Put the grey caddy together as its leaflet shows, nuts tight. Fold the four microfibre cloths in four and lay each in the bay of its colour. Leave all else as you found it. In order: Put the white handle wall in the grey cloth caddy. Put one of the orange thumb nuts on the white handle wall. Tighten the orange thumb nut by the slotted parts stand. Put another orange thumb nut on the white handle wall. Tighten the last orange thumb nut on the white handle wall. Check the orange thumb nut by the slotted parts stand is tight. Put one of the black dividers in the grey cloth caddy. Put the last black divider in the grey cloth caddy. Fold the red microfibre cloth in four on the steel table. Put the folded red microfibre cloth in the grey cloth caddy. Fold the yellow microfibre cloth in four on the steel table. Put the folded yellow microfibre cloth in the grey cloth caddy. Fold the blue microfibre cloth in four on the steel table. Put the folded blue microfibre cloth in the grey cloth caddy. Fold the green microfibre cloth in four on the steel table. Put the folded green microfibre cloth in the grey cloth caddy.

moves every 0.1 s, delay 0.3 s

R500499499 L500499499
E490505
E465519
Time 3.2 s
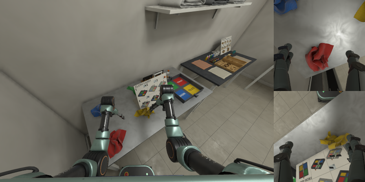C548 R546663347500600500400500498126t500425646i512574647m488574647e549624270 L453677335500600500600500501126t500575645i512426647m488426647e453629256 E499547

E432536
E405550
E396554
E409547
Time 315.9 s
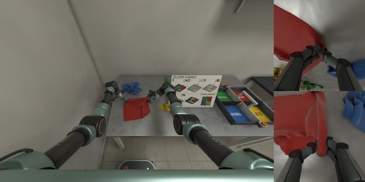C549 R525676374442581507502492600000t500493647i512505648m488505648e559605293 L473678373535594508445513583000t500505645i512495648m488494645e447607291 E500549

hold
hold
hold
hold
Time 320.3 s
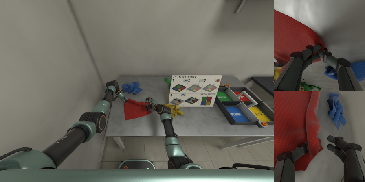C549 R524677366462562568515432571037t500473646i512527647m488526647e548631247 L473678374534594508445513582000t500505645i512495648m488494645e448607291 E500549

R518474487498497497500
R514478494495493494500
R509485501493490491500
R506488506492489490500
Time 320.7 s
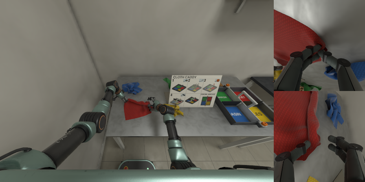C549 R529670362462563567514432572043t500469646i512529647m488530647e553632242 L473678374534594508445513582000t500505645i512495648m488494645e448607291 E500549

R505488506492489489500
R506487505492489489500
R506487504492489490500
R506487504492489490500
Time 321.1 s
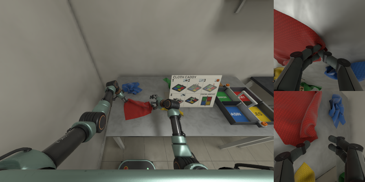C549 R533664362462574556496439579044t500469646i512530647m488530647e555631252 L473678374534594508445513582000t500505645i512495648m488494645e447607291 E500549

R505488504492489490500
R504488505492489489500
R505488505492489490500
R504490503493491492500
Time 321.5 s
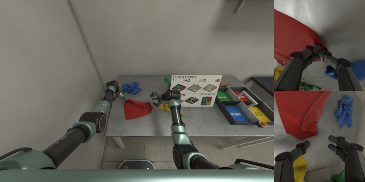C549 R536659364466585541475449583044t500469646i512530647m488530647e555627263 L473678374534594508445513582000t500505645i512495648m488494645e447607291 E500549

R504492502495493493500
R502495500497496496500
hold
hold
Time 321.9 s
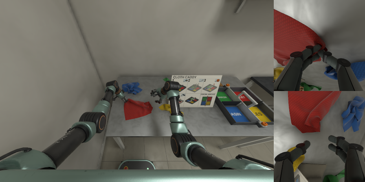C549 R538656365473592528457463582044t500469646i512530647m488530647e554622272 L473678374534594508445513582000t500505645i512495648m488494645e448607291 E500549

hold
R496502499497504499500t500506500i500494500m500495500
R493505499494507498500
R489508499492510497500m500495500
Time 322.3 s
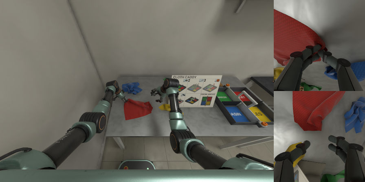C549 R538655365474593526454465582044t500469646i512530647m488530647e554622273 L473678374534594508445513582000t500505645i512495648m488494645e448607291 E500549

R489510499490512497500t500506498i500495499m500495499
R488511499489513497500t500501500i500499500m500498500
R489510499489513497500
R488510499489513496500
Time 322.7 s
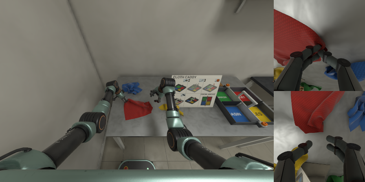C549 R535658365480596518465476590032t500475645i512524647m488524647e549619276 L473678374534594508445513582000t500505645i512495648m488494645e448607291 E500549

R488510499489513496500i500501500
R488510500489513497500
R489511499489512497500
R489514499490511497500
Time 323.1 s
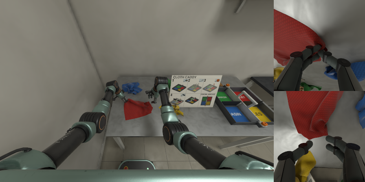C549 R530663365487599507479490597031t500475646i512523647m488524647e545615281 L473678374534594508445513582000t500505645i512495648m488494645e447607291 E500549

R489518499492509498500
R491522499496506499500
R493523498
R497515498
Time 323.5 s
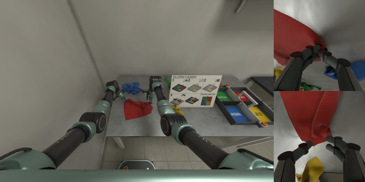C549 R525670365491599492497507600032t500475646i512524647m488524647e543606290 L473678374534594508445513582000t500505645i512495648m488494645e448607291 E500549

R499505498
hold
hold
R500504498501500501500
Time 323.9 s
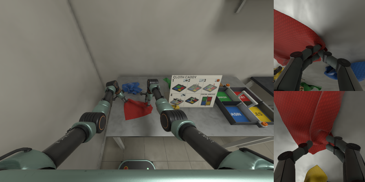C549 R524676365492599491499509600032t500475646i512524647m488524647e542604292 L473678374534594508445513582000t500505645i512495648m488494645e448607291 E500549

R499509498503500502500
R499512498504500502500
R499511498503500502500
R500506498502500502500
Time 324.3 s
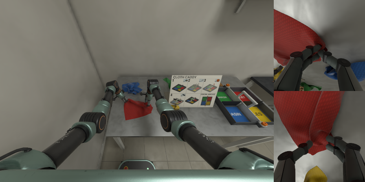C549 R523678365490599493499507600032t500475646i512524647m488524647e543605291 L473678374534594508445513582000t500505645i512495648m488494645e448607291 E500549

hold
hold
R500499499m500501500
hold
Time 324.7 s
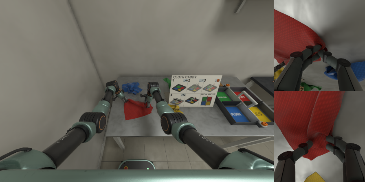C549 R523682364488599496499504600031t500475646i512524647m488524647e543607289 L473678374534594508445513582000t500505645i512495648m488494645e448607291 E500549

hold
Rt500505500i500496500m500496500
Ri500495500m500495500
Rt500505500i500495500
Rt500505500i500495500m500495500
Rt500505500i500495500m500495500
Rt500505500i500495500m500495500
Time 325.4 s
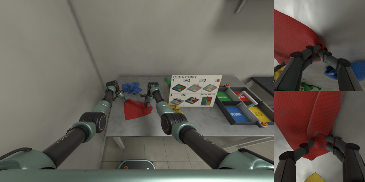C549 R523682365488599496499504600024t500479646i512521647m488521647e543607290 L473678374534594508445513582000t500505645i512495648m488494645e448607291 E500549

Rt500505500i500495500m500495500
Rt500505500i500495500m500495500
Rt500505500i500494500m500495500
Rt500505500i500494500m500495500
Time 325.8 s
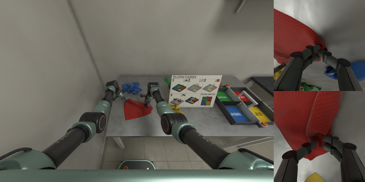C549 R523682365488599496499504600015t500484646i512516647m488516647e543607290 L473678374534594508445513582000t500505645i512495648m488494645e448607291 E500549

Rt500505500i500494500m500495500
Rt500506500i500494500m500495500
Rt500506500i500493500m500495500
Rt500506500i500493499m500494500
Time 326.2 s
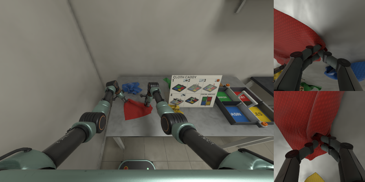C549 R523682365488599496499504600003t500490646i512510647m488510647e543607290 L473678374534594508445513582000t500505645i512495648m488494645e448607291 E500549

Ri500493499m500494500
Rt500503499i500496499m500498499
Rt500507496i500494497m500495497
Rt500511495i500491496m500492496
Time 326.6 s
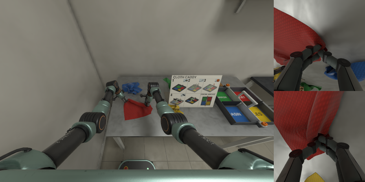C549 R523682365488599496499504600000t500496647i512504648m488505647e543607290 L473678374534594508445513582000t500505645i512495648m488494645e448607291 E500549

hold
hold
Rt500511495i500491496m500491496
Rt500517490i500486493m500486493
Rt500521487i500483491m500482491
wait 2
R501494500501500501500
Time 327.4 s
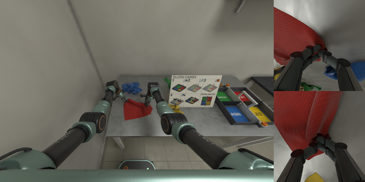C549 R523682365488599496499504600000t500500645i512501647m488503646e543607290 L473678374534594508445513582000t500505645i512495648m488494645e448607291 E500549

R502489501502500502500i500484491
R503485503502500503500
R504484504502500503500
R504483506503500504500
R504485507503500505500
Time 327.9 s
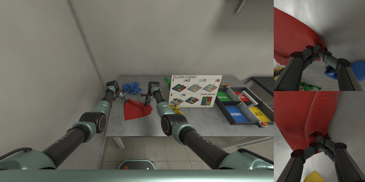C549 R523679366485599498499502600000t500500645i512500646m488502646e544608288 L473678374534594508445513582000t500505645i512495648m488494645e448607291 E500549

R505486508503501505500
R506486509503501505500t500495501i500504500m500502500
R504489508503500505500
R503491506502500504500i500503500m500501500
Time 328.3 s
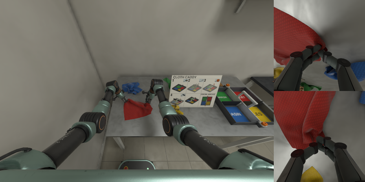C549 R525673369479598502500498600000t500500645i512500646m488502646e546609289 L473678374534594508445513582000t500505645i512495648m488494645e448607291 E500549

R502495502501500502500t500498500
Rt500500499i500500499m500498499
Rt500499500i500501500m500499500
Rt500500499i500501500m500499499
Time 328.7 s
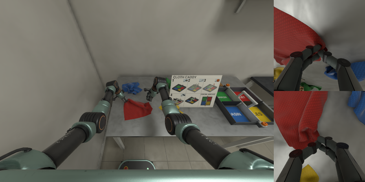C549 R526670372474597505500495600000t500496645i512503646m488504647e548608289 L473678374534594508445513582000t500505645i512495648m488494645e448607291 E500549

Ri500500501m500498499
Ri500500501
Rt500501500i500500499
R499500496500500499500t500498500i500503500m500501500
R498502494499500498500t500491501i500510501m500508501
R497505491498500496500t500485501i500515502m500513501
R497506489497500495500t500486501i500514501m500513501
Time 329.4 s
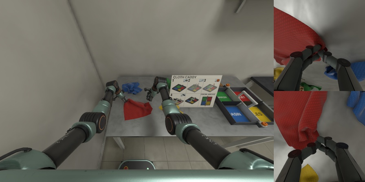C549 R526669372474596505500495600000t500496644i512502646m488503646e549608289 L473678374534594508445513582000t500505645i512495648m488494645e448607291 E500549

R497507487497500495500t500492500
R496506488497500495500t500497500i500504500m500504500
R496506488497500495500
R497506488497500495500
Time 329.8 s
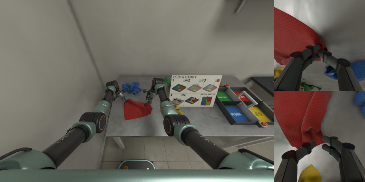C549 R525672368480598501500499600018t500481645i512517647m488516647e546609288 L473678374534594508445513582000t500505645i512495648m488494645e448607291 E500549

R497509488498500496500t500501501i500499500
R497511490499500497500
R498514492t500501500
R499514494
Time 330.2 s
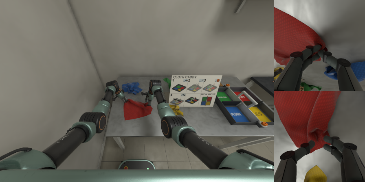C549 R524675364486599498500502600020t500481645i512518647m488517647e543610287 L473678374534594508445513582000t500505645i512495648m488494645e448607291 E500549

R500513496
R500510498
R500505499
R500502499
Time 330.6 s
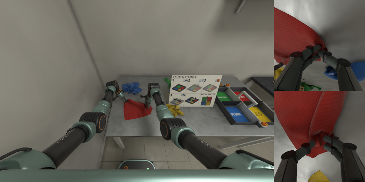C549 R523682361488599497500503600019t500482645i512517647m488517647e542611285 L473678374534594508445513582000t500505645i512495648m488494645e448607291 E500549

hold
hold
Rt500502500i500497500m500499501
Rt500505500i500494500m500496501
